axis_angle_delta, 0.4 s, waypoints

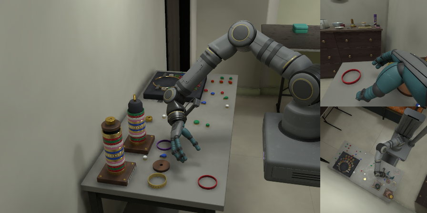R 403 118 63, -65 36 -67, 41 91 10, 68, tips 13 -1 104, 17 80 105, 3 80 106. Base. Camera 262 980 709, 23 -85 -48, -97 -24 -4

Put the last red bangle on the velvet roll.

position: -4.6 5.4 -2.6; rotation: 0.00 0.00 1.00 10.2; gripper: 6.9; thumb: 0.0 0.0 0.0; index: 0.0 0.1 0.1; middle: 0.0 0.0 0.0
base: 0.0 0.0 0.0
